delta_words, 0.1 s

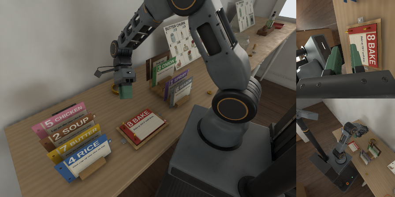R -94 410 467, 9 74 -67, -55 60 59, 22. Base. Camera 1445, 0 67 74, 100 1 0

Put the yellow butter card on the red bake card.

R left 25 up 17 near 43 tipaway 7 tipleft 9 B500500500
